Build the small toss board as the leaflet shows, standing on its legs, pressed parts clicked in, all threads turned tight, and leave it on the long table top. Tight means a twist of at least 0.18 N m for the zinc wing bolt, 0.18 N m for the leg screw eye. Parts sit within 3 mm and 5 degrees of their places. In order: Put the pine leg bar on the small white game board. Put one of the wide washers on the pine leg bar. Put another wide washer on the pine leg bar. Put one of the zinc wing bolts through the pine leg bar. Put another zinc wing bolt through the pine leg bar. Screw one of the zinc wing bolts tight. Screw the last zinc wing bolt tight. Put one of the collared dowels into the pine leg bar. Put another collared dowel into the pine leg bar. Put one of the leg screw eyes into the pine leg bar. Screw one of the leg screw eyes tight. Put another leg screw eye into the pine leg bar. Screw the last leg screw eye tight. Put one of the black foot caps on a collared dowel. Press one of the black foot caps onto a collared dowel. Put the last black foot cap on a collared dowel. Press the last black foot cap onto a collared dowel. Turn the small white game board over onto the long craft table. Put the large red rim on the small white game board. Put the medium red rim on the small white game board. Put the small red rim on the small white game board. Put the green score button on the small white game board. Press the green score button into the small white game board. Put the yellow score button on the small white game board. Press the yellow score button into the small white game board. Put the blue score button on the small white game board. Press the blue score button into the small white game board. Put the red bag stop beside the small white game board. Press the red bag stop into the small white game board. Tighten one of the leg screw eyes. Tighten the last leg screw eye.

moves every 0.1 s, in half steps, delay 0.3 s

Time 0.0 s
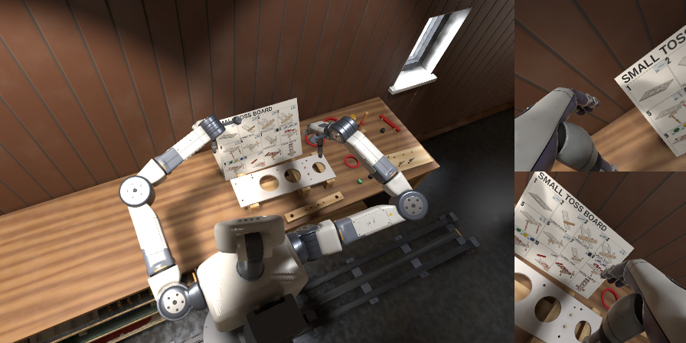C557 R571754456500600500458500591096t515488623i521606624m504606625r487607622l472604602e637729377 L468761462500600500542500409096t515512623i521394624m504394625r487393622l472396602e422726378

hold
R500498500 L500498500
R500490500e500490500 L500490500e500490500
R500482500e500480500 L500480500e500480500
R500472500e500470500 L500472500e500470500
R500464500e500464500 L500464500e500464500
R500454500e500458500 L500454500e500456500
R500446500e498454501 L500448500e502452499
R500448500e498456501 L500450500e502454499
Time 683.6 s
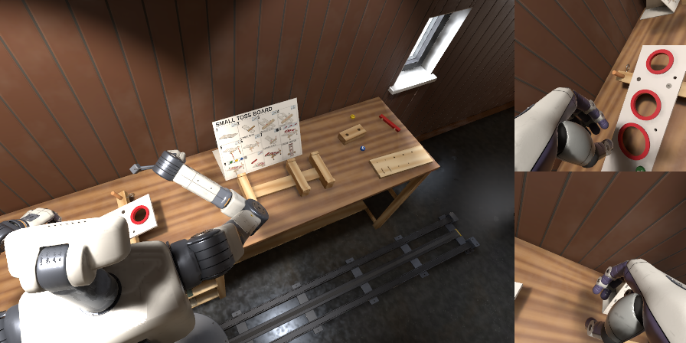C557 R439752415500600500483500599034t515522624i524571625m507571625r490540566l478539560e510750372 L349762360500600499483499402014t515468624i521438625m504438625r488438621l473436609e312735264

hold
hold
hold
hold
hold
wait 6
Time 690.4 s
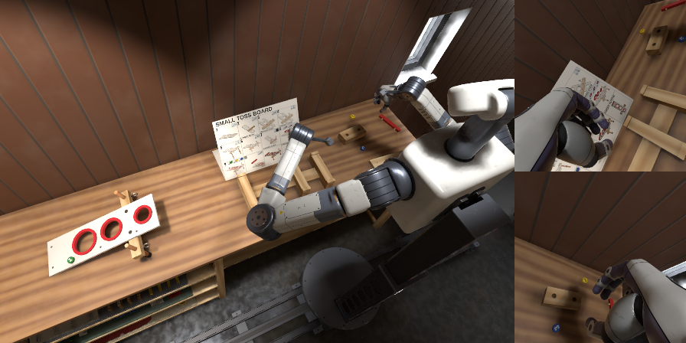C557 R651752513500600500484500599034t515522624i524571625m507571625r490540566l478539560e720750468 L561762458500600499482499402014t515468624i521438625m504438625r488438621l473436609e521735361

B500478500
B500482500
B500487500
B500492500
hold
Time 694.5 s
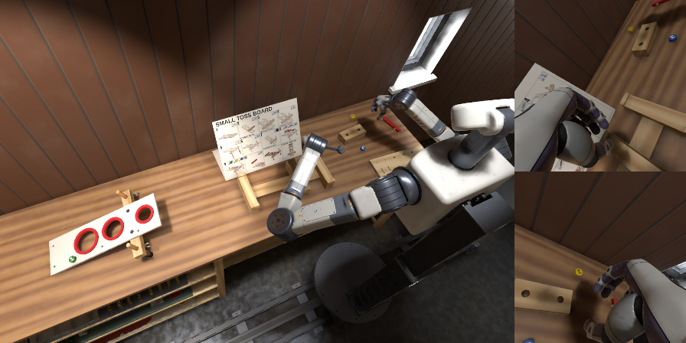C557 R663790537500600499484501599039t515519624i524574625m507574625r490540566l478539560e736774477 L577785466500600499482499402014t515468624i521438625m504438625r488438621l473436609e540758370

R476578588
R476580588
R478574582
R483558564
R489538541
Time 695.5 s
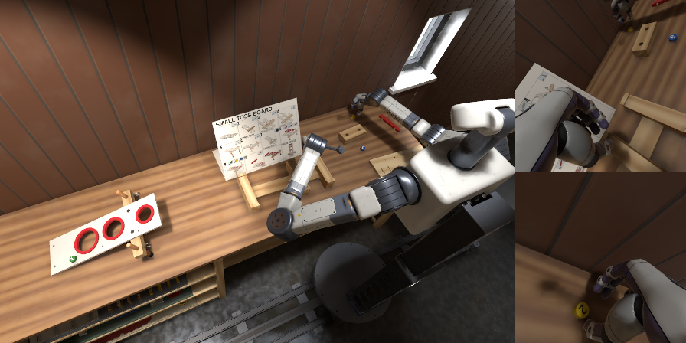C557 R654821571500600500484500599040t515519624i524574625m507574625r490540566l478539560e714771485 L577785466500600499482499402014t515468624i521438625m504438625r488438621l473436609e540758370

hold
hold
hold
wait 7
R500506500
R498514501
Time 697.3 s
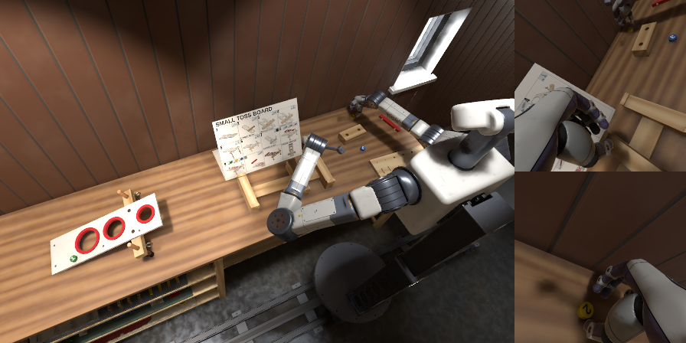C557 R654826571500600500484500599040t515519624i524574625m507574625r490540566l478539560e712771484 L577785466500600499482499402014t515468624i521438625m504438625r488438621l473436609e540758370

R500516500
R500510500
R500506500
hold
hold
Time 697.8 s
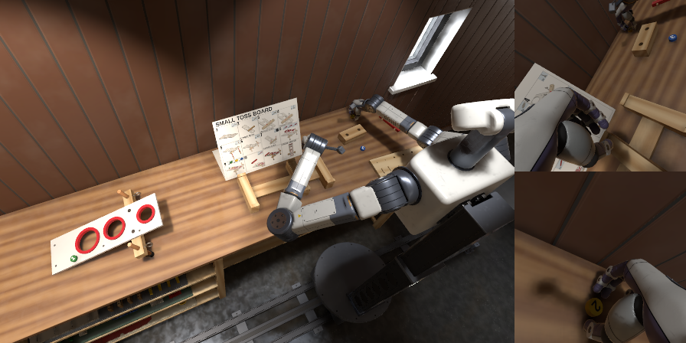C557 R654832571500600500484500599040t515519624i524574625m507574625r490540566l478539560e710772483 L577785466500600499482499402014t515468624i521438625m504438625r488438621l473436609e540758370

Rt500505500i500495500m500495500
hold
Ri500495500m500495500
Rt500503500i500495500m500495500
Rt500503500i500495500m500495500
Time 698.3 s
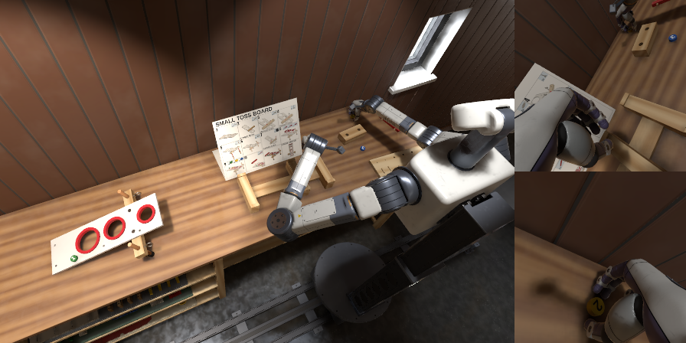C557 R654833571500600500484500599035t515522624i524572625m507572625r490540566l478539560e710772483 L577785466500600499482499402014t515468624i521438625m504438625r488438621l473436609e540758370

Ri500495500m500495500
Rt500503500i500495500m500495500
Rt500503500i500495500m500495500
Rt500499500i500495500m500494500
Rt500502500i499499500m499498499
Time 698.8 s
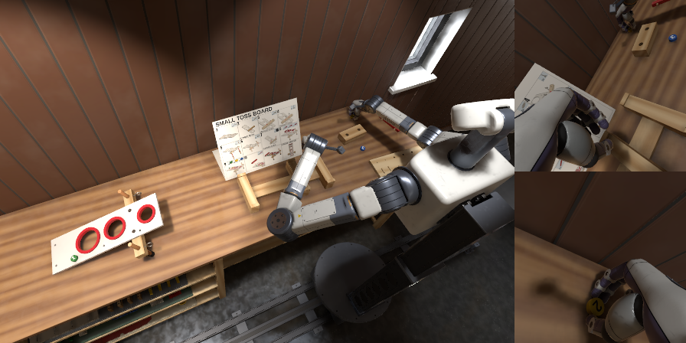C557 R654833571500600500484500599022t515526624i524564625m507564625r490540566l478539560e710772483 L577785466500600499482499402014t515468624i521438625m504438625r488438621l473436609e540758370

Rt501510498i499497499m499497498r500501498l500500498
Rt502518495i499495498m499495497r500500497l501500497
Rt501518495i499493497m500493497r500500497
Rt501517495i498490497m500491497r500500497l501501497
Rr500500497
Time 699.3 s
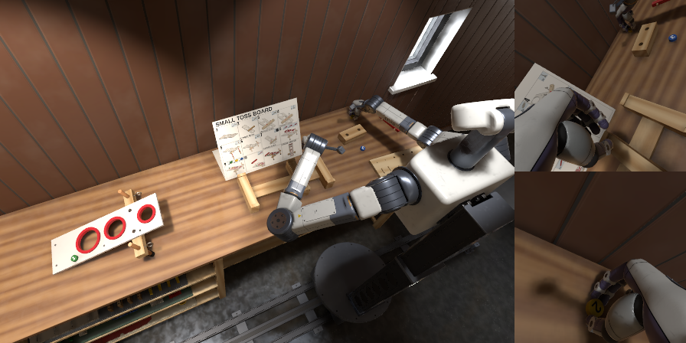C557 R654833571500600500484500599019t515527624i524562626m506561625r490540565l478539559e710772483 L577785466500600499482499402014t515468624i521438625m504438625r488438621l473436609e540758370

Rr500500497l501500498
Rr500500497l500500498
hold
Rr500501497l500500498
hold
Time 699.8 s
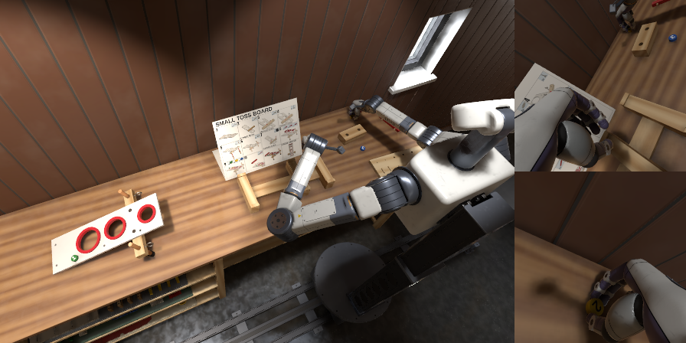C557 R654833571500600500484500599017t515528624i524561626m506561626r490540560l479540554e710772483 L577785466500600499482499402014t515468624i521438625m504438625r488438621l473436609e540758370

Rl500501498
hold
Rt500517495r499501499
hold
Rr500501499l500501499
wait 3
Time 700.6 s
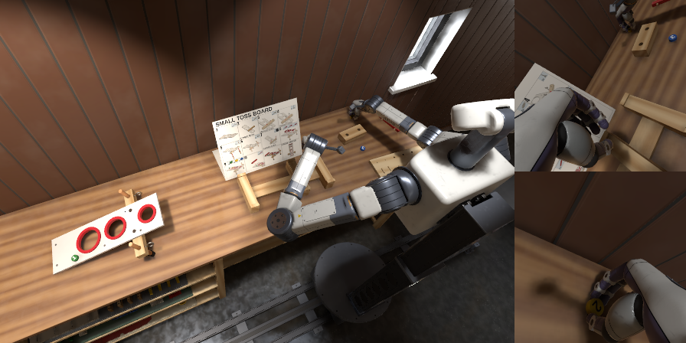C557 R654833571500600500484500599017t515529624i524561626m506561626r490542557l478541552e710772483 L577785466500600499482499402014t515468624i521438625m504438625r488438621l473436609e540758370

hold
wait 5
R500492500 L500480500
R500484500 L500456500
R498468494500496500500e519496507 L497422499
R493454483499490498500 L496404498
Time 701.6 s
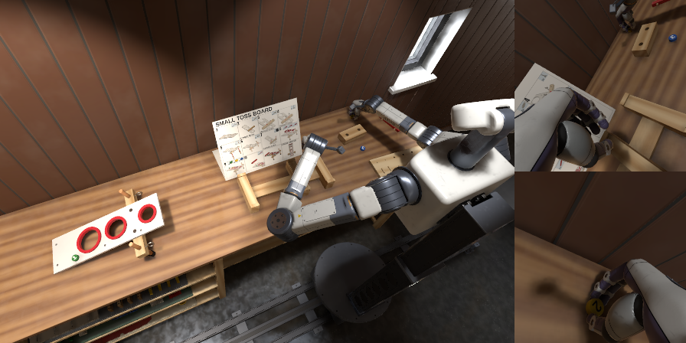C557 R654833571500600500484500599017t515529624i524561626m506561626r490542556l478542551e710772483 L577785466500600499482499402014t515468624i521438625m504438625r488438621l473436609e540758370

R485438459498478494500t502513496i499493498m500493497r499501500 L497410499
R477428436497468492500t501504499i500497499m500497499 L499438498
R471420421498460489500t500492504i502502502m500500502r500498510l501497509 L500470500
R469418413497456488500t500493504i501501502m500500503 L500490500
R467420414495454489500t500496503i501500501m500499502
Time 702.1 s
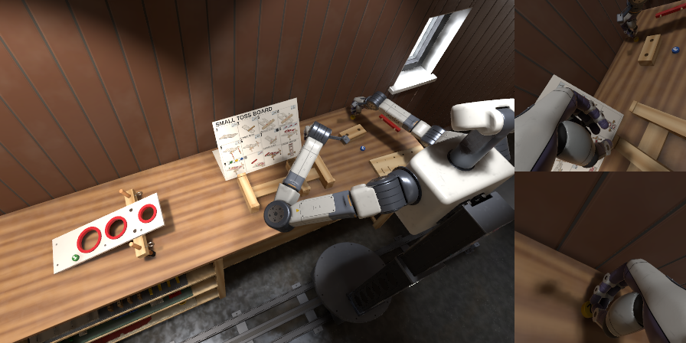C557 R652823568502600500476500597000t515543620i522553623m506553623r490542556l478542551e715772484 L577767466500600500482500402014t515468624i521438625m504438625r488438621l473436609e536752376

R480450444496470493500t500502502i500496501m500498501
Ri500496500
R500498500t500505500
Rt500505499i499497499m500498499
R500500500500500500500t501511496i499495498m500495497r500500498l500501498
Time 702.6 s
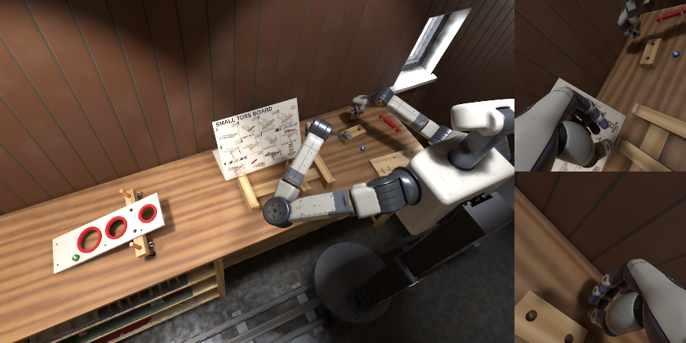C557 R645804548510599501445505584000t515537624i524553626m506551625r490540566l479539560e723770484 L577763466500600500482500402014t515468624i521438625m504438625r488438621l473436609e535751378

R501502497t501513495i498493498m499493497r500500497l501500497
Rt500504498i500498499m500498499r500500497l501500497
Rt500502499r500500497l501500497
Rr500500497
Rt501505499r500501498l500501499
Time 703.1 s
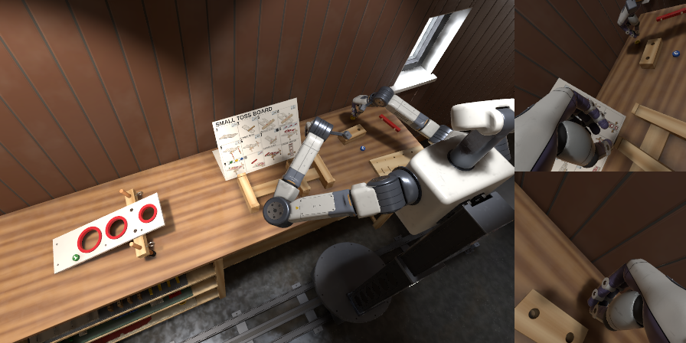C557 R645804548510599500445506583000t515542624i524550625m506550625r490540564l479539558e723770484 L577763466500600499482499402014t515468624i521438625m504438625r488438621l473436609e535751378

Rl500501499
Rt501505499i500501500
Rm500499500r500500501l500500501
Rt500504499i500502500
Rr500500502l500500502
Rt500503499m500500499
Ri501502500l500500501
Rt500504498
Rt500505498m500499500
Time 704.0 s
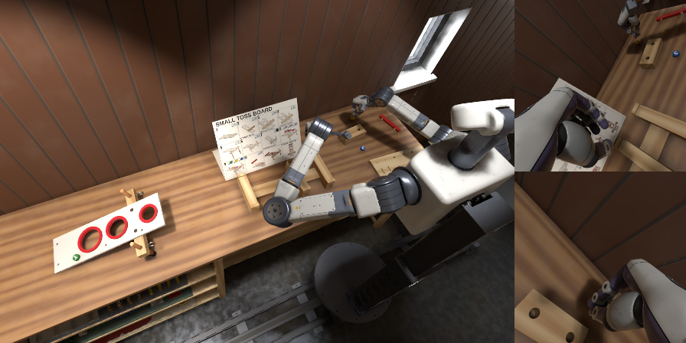C557 R645804548510599500445506583000t514539625i523548625m507549625r490541562l479540556e723770484 L577763466500600499482499402014t515468624i521438625m504438625r488438621l473436609e535751378

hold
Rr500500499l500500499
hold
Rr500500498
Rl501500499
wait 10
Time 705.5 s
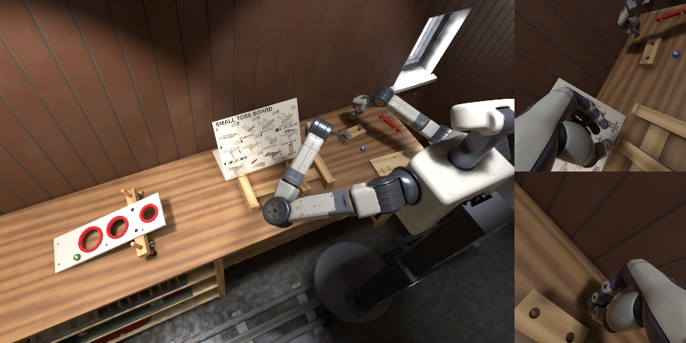C557 R645804548510599500445506583000t514540624i523548625m507550625r490541561l479540555e723770484 L577763466500600499482499402014t515468624i521438625m504438625r488438621l473436609e535751378

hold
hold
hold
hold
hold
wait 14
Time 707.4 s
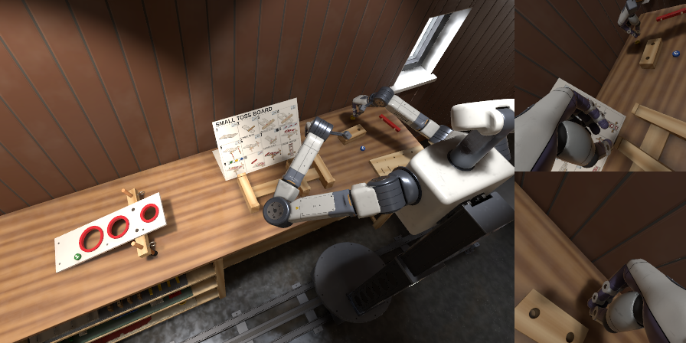C557 R645804548510599500445506583000t514540624i523548625m507550625r490541561l479540555e723770484 L577763466500600499482499402014t515468624i521438625m504438625r488438621l473436609e535751378

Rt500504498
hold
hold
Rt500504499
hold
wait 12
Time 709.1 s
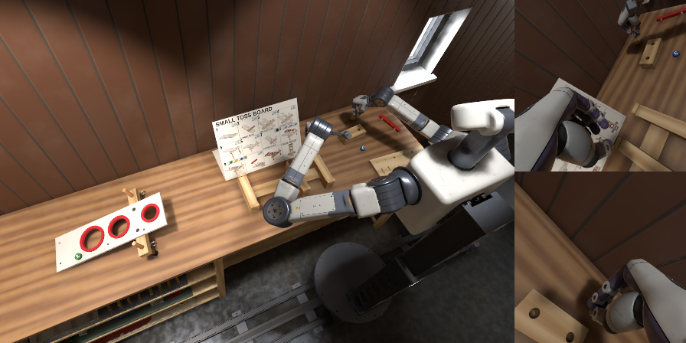C557 R645804548510599500445506583000t514539624i523547625m507549625r490541561l479540555e723770484 L577763466500600499482499402014t515468624i521438625m504438625r488438621l473436609e535751378

R503504508i501504501
R505512516499498503500t500496500i503512503m500507501r500500501l500500501
R512522528501496504500t500485501i502521502m501518501r500499504l500499503
R515530538501494504500t500479500i502525500m501523500r500499505l500499504
R517534544499494506500i500519499m499518500
R516536547500494507500i499510499m499509500
R518536546500494507500t500497500
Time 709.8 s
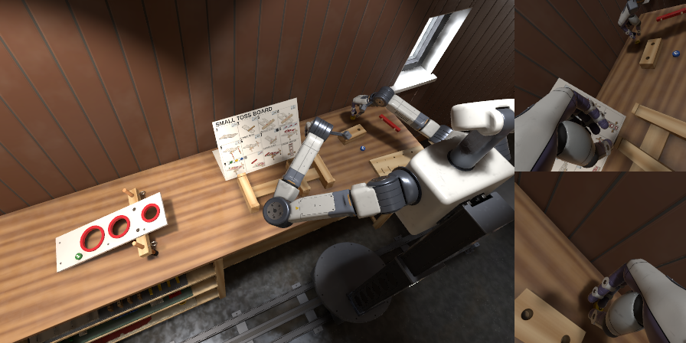C557 R647808552509600500443505582014t514531625i525561628m507561626r491540563l479539557e723770484 L577763466500600499482500402014t515468624i521438625m504438625r488438621l473436609e535751378

R518536546500494507500
R518534546500494507500t501501500i499500499
R517532544502494506500
R515526533501496504500
R509518521
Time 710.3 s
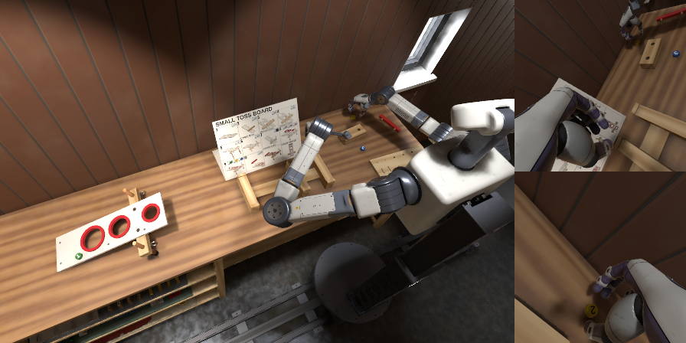C557 R651817563503600500438502579041t514518624i524575626m506574625r491540566l479539559e723769486 L577763466500600499482500402014t515468624i521438625m504438625r488438621l473436609e535751378

R504508509
R501502504501500502500
hold
hold
hold
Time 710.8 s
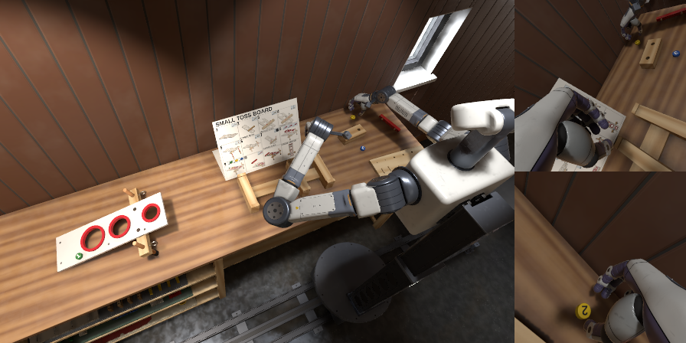C557 R654822570500600500436500577040t515519624i524575625m506574625r491540566l479539559e720767488 L577763466500600499482499402014t515468624i521438625m504438625r488438621l473436609e535751378

hold
hold
hold
hold
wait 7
R500508500
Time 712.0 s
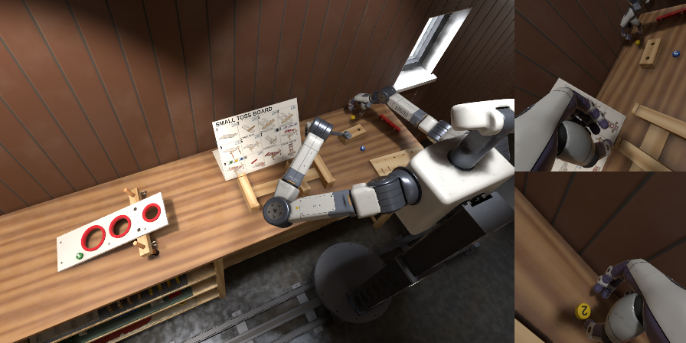C557 R654822570500600500436500577040t515519624i524575625m506574625r491540566l479539559e720767488 L577763466500600499482499402014t515468624i521438625m504438625r488438621l473436609e535751378

R500520500
R500534500
R499540503
R501538502
R500532500
R500524500
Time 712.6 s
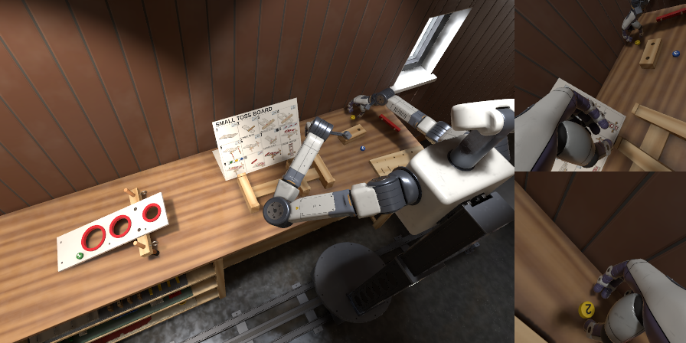C557 R654826570500600500436500577040t515519624i524575625m506574625r491540566l479539559e719768487 L577763466500600499482499402014t515468624i521438625m504438625r488438621l473436609e535751378

R500516500
hold
R500502500
hold
Rt500504500i500496500m500495500
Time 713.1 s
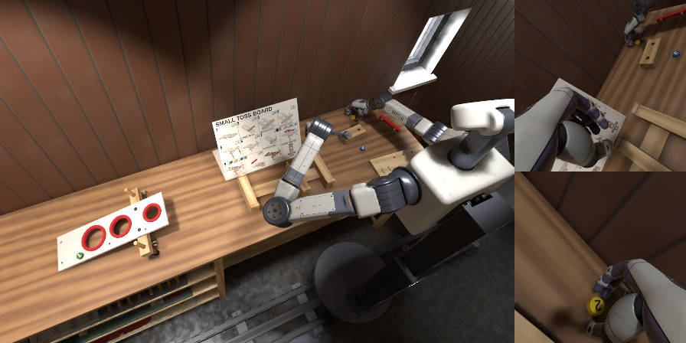C557 R654833570500600500436500577040t515519624i524575625m506574625r491540566l479539559e716769486 L577763466500600499482499402014t515468624i521438625m504438625r488438621l473436609e535751378

hold
Rt500504500i500496500m500495499
Rt500503500i500496500m500494500
Rt500503500i500496500
Rt500503500i500496500m500496500
Rt500503500i500496500m500495500
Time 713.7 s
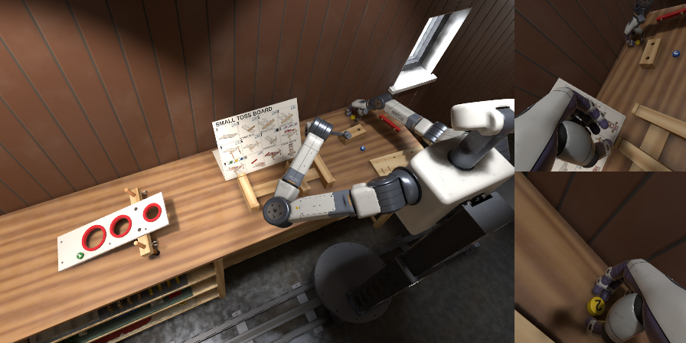C557 R654833570500600500436500577031t515523624i523570625m506569625r491540566l479539559e716769486 L577763466500600499482499402014t515468624i521438625m504438625r488438621l473436609e535751378

Rt500503500i500496500m500495500
Rt500504500i500496500m500495500
Rt499499500i500496500m500500499
Ri500495500m500501499
Rt500507498i500498499m500496498
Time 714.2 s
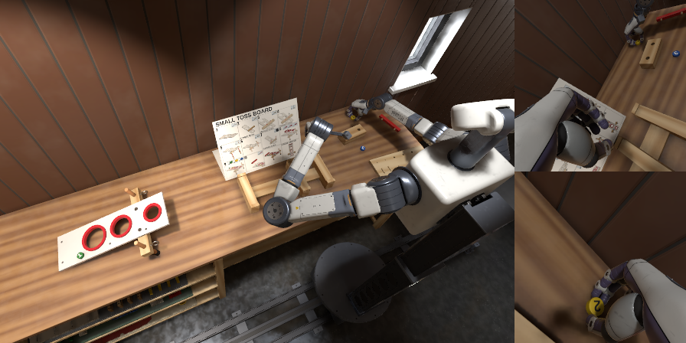C557 R654833570500600500436500577021t516527624i524564625m506562626r491540566l479539559e716769486 L577763466500600499482499402014t515468624i521438625m504438625r488438621l473436609e535751378

Rt502515497i499497499m500492498r500500497l500501498
Rt502512498i499499499m500494499l501500497
Rt501512497i499496498m499494498l501500497
Ri499494498m499493497r500500497l501500498
Rl500500498
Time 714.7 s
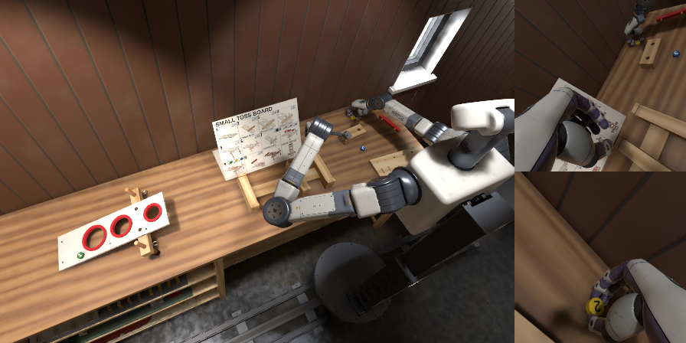C557 R654833570500600500436500577018t515528624i524563625m507560625r491540564l479539558e716769486 L577763466500600499482499402014t515468624i521438625m504438625r488438621l473436609e535751378

Rr499500497l500500498
Rt500512497r499500497l500500498
hold
Rr500501498l500501498
hold
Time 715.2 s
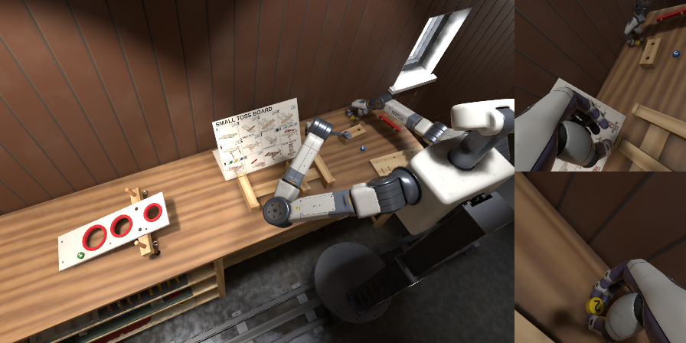C557 R654833570500600500436500577018t516528624i523563625m506560625r490540560l479539554e716769486 L577763466500600499482499402014t515468624i521438625m504438625r488438621l473436609e535751378

hold
Rr500501499l500501499
hold
hold
Rr500501499l500501499
hold
hold
Rr499501499
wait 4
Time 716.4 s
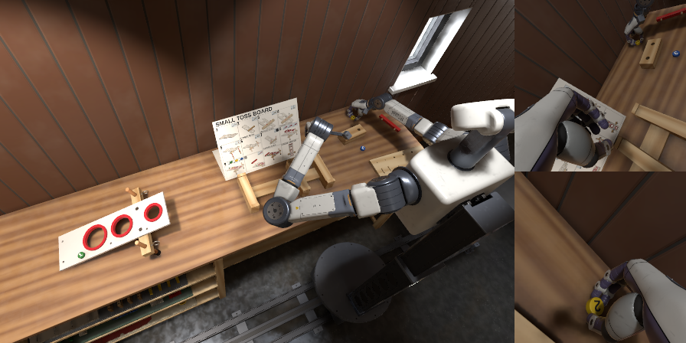C557 R654833570500600500436500577018t516528624i523563625m506560625r490542556l478542551e716769486 L577763466500600499482499402014t515468624i521438625m504438625r488438621l473436609e535751378

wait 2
R500494500
R500486500
R499474498500498500500
R497462492499496498500
R489446469499492496500
R479434447500486493500
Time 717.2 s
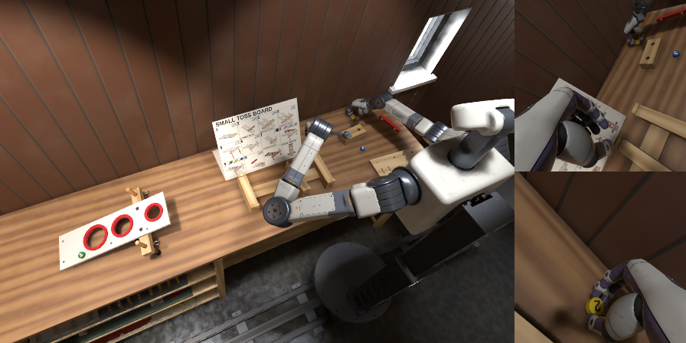C557 R654831570500600500436500577018t516528624i523563625m506560625r489543556l478542551e717769487 L577763466500600499482499402014t515468624i521438625m504438625r488438621l473436609e535751378

R472422425501480490500m500492497r500501500
R469416413499476488500t500514496i499494498m500492496
R466414409499474488500t500516496i499493498m500491496
R466412409497474488500
R465412411497474488500t500516495e502478518
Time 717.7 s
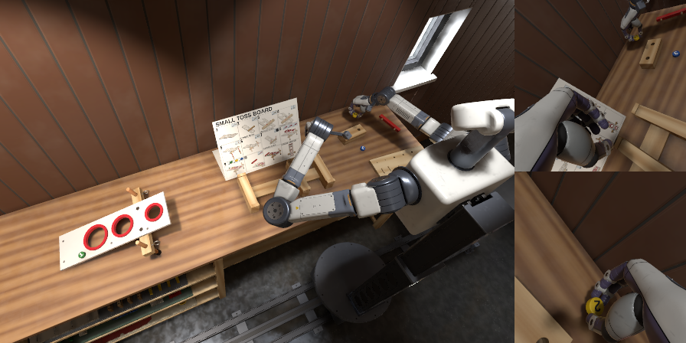C557 R649815558505600501428503569018t516528624i523563625m506560625r490543556l478542551e724769486 L577763466500600499482499402014t515468624i521438625m504438625r488438621l473436609e535751378

R466412409498474487500
R466414409498474487500
R465412408498472487500
R464412409497474488500
R465414411497474488500
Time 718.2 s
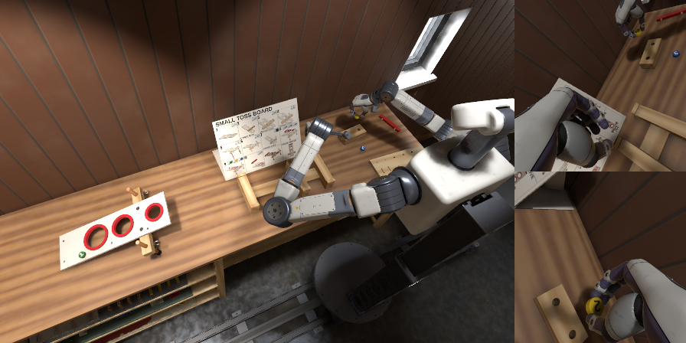C557 R641793535516599503415512552017t515528624i523562625m506560625r490543556l478542551e727765488 L577763466500600499482499402014t515468624i521438625m504438625r488438621l473436609e535751378

R464412409498474487500
R467416414499476488500
R474432431499480491500e453460526
R482454452498486494500e472456526
R491476475498492497500e488470518
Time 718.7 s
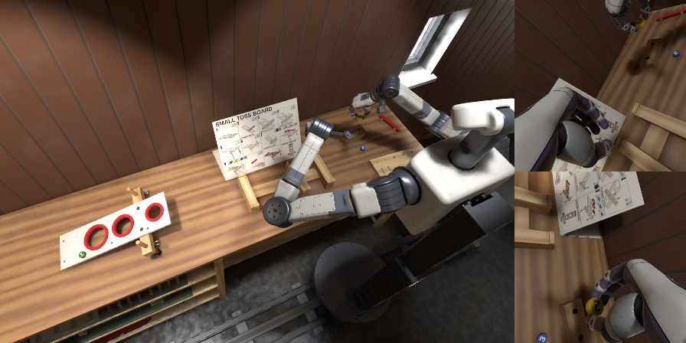C557 R633771512525596508407522531017t515528624i523562625m506560625r490543556l478542551e716759494 L577763466500600499482499402014t515468624i521438625m504438625r488438621l473436609e535751378

R497492492
hold
hold
hold
hold
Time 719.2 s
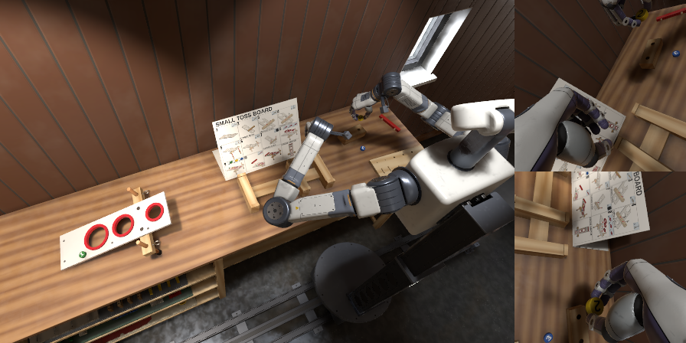C557 R630762504528596509406525523017t515528624i523562625m506560625r490543556l478542551e709751499 L577763466500600499482499402014t515468624i521438625m504438625r488438621l473436609e535751378

hold
R500494500e500492500 L500494500e500494500
R500482500e500480500 L500482500e500480500
R500466500e498466501 L500466500e500466500
R500452500e496456501 L500452500e499458503
R500444500e495450503 L500444500e499452506
R500450500e497452502 L500450500e499454503
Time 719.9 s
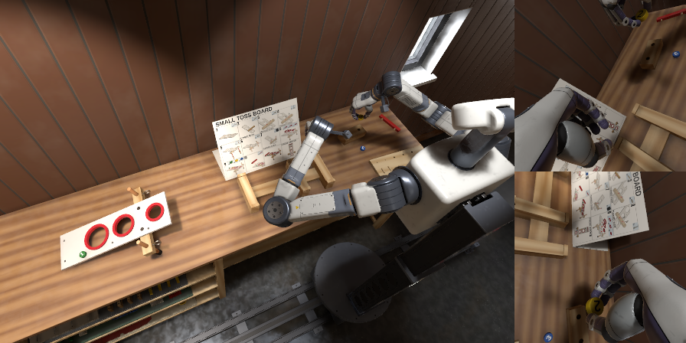C557 R630761504528596509406525523017t515528624i523562625m506560625r490543556l478542551e709749499 L577761466500600499482499402014t515468624i521438625m504438625r488438621l473436609e535749378

R500456500e498456501 L500456500e500456500
R500458500e500458500 L500458500e500458500
R500460500e500458500 L500460500e500458500
R500462500e500460500 L500462500e501460497
R500466500e501462497 L500466500e502460496
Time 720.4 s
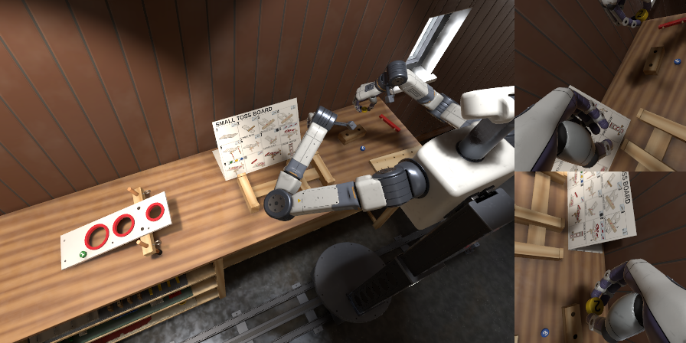C557 R630748504528596509406525523017t515528624i523562625m506560625r490543556l478542551e709738499 L577749466500600499482499402014t515468624i521438625m504438625r488438621l473436609e535738379

R500476500e502470496 L500476500e503468493
hold
hold
Rt501516496m499490496
hold
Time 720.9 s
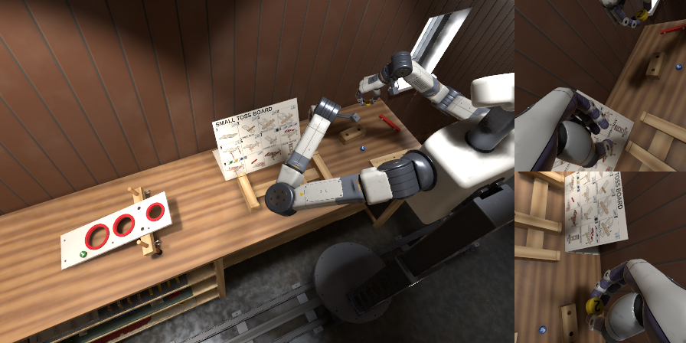C557 R630739504528596509406525523017t515528624i523562625m506560625r490543556l478542551e709728499 L577739466500600500482500402014t515468624i521438625m504438625r488438621l473436609e535728378

R500500500
hold
hold
L500500500
B500504500
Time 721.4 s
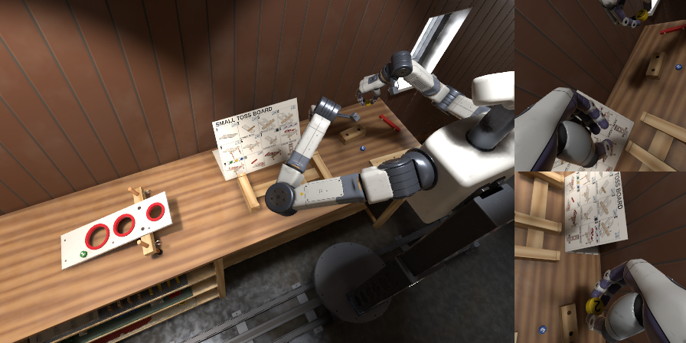C557 R630739504528596509406525523017t515528624i523562625m506559625r490543556l478542551e709728499 L576739466500600499482499402014t515468624i521438625m504438625r488438621l473436609e535728378

B500509500
B500514500
B500518500
B500523500
B500528501
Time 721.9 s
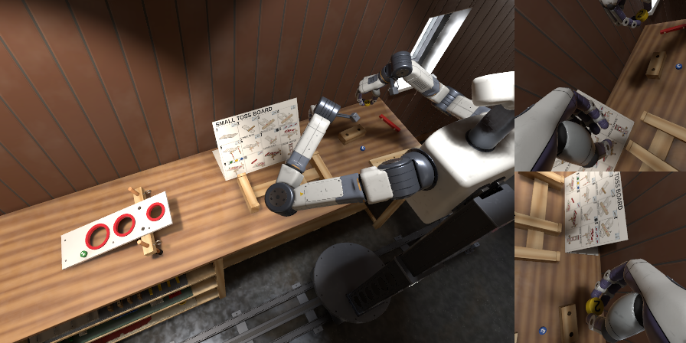C557 R629739503528596509406525523017t515528624i523562625m506559625r490543556l478542551e708728498 L576739465500600499482499402014t515468624i521438625m504438625r488438621l473436609e534728377

B500533501
B500537500
B501540500
B501545501
B500549501
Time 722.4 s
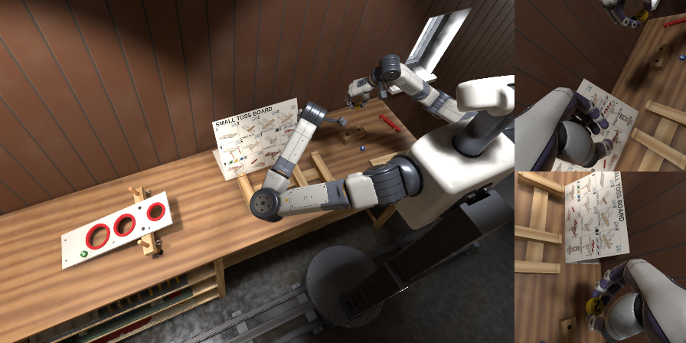C557 R616739497528596509406525522017t515528624i523562625m506559625r490543556l478542551e695728492 L563739459500600499482499402014t515468624i521438625m504438625r488438621l473436609e521728371

B500553500
B500555500
B500558501
B501562501
B501564501
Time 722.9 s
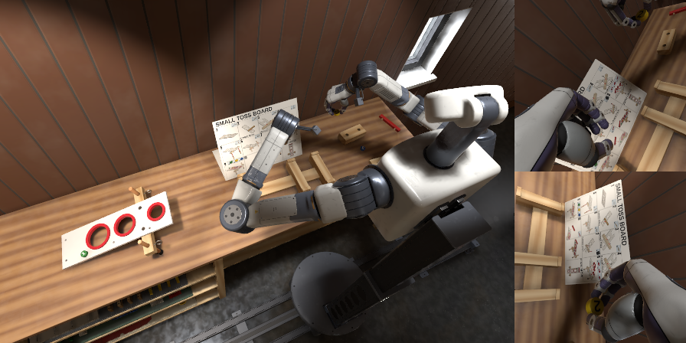C557 R592739487528596509406525522017t515528624i523562625m506559625r490543556l478542551e672728482 L539739448500600499482499402014t515468624i521438625m504438625r488438621l473436609e498728360

B500566501
B501569500
B501570500
B500572501
B501572501
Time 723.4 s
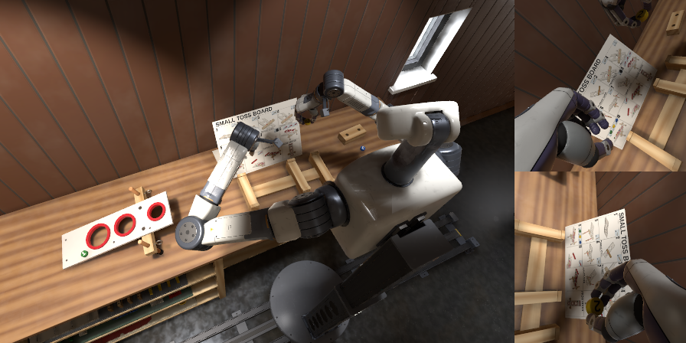C557 R560739472528596509406525522017t515528624i523562625m506559625r490543556l478542551e640728467 L507739434500600499483499402014t515468624i521438625m504438625r488438621l473436609e467728345

B501573501
B501574501
B501574501
B501574501
B501572501
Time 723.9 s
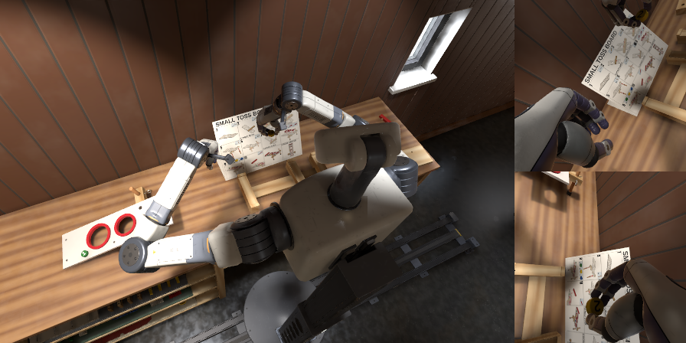C557 R524739455528596509406525522017t515528624i523562625m506559625r490543556l478542551e604728451 L471739416500600499483499401014t515468624i521438625m504438625r488438621l473436609e431728328

B501572500
B501571500
B501570501
B501567501
B501565501
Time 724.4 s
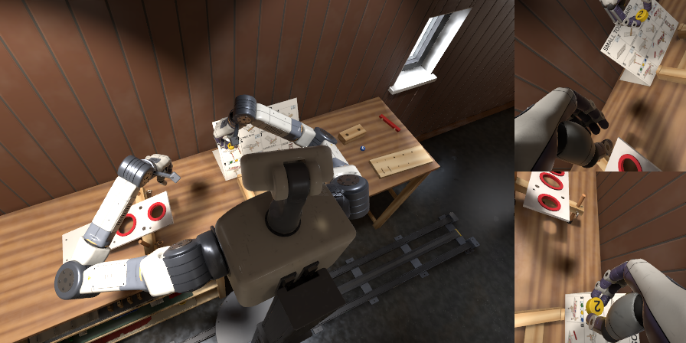C557 R487739438528596510406525522017t516528624i523562625m506559625r490543556l478542551e567728434 L434739399500600500483500401014t515468624i521438625m504438625r488438621l473436609e394728311

B502562501
B501559501
Rt500516495m500490495 B500556500
B501553500
B502549501
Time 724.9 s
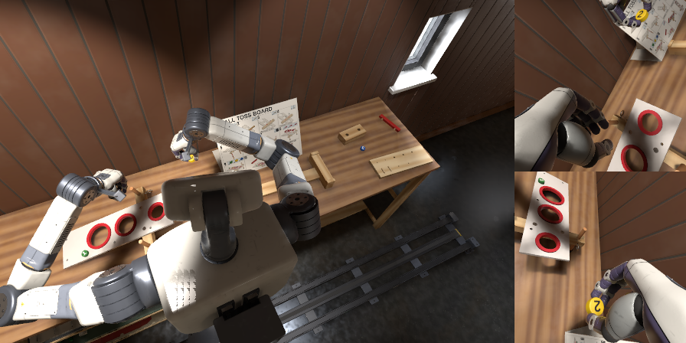C557 R453739422528596510406525521017t516528624i523562625m506559625r490543556l478542551e533728419 L400739383500600500484500401014t515468624i521438625m504438625r488438621l473436609e361728295

B501546501
B500542500
B501537500
B501533500
B501529500
